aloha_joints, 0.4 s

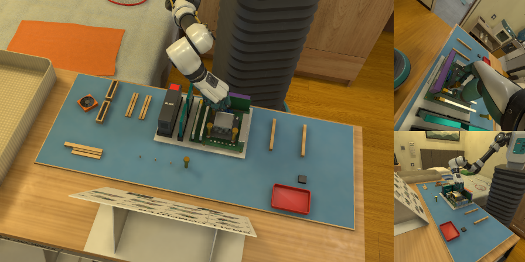R joints 16 29 99 61 -92 -52, 453 -292 96, 0 -1 -100, 43 90 -1, 21, tips 15 29 125, 24 65 125, 6 65 125, -10 40 65, -22 40 58. Torso joints 454. Base. Camera 1210 -506 1113, -54 12 -83, 15 99 5
[0.271, 0.511, 1.731, 1.070, -1.613, -0.915, 0.22, 0.015, 0.029, 0.125, 0.024, 0.065, 0.125, 0.006, 0.065, 0.125, -0.010, 0.040, 0.065, -0.022, 0.040, 0.058, 0.454, 0.000, 0.000, 0.000]

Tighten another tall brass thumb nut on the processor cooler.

[0.456, 0.440, 1.502, 1.128, -1.925, -1.391, 0.22, 0.015, 0.029, 0.125, 0.024, 0.065, 0.125, 0.006, 0.065, 0.125, -0.010, 0.040, 0.065, -0.022, 0.040, 0.059, 0.454, 0.000, 0.000, 0.000]
